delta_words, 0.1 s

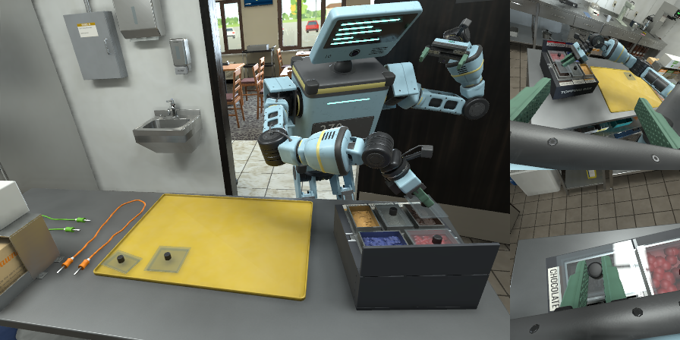R 430 466 688, 68 73 -5, -6 -1 -100, 18. L 636 172 1099, -63 30 -72, -78 -19 60, 110. Base. Camera 653, -3 44 90, 100 7 0

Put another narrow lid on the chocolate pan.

R left 1 down 2 close 6 L right 0 B500500500
